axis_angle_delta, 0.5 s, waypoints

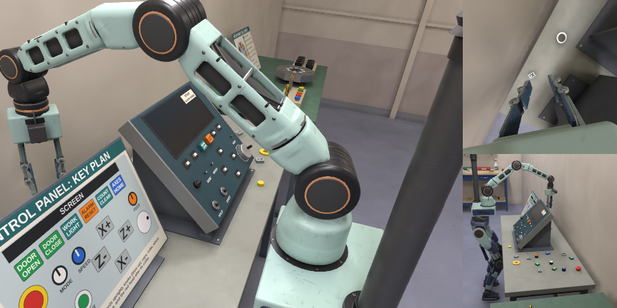R 640 -9 989, -1 -1 -100, -69 -72 1, 44. Base. Camera 68 563 1480, 20 -86 -47, -96 -28 9

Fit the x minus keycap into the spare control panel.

position: 1.6 4.4 -13.0; rotation: 0.00 -0.02 1.00 15.4
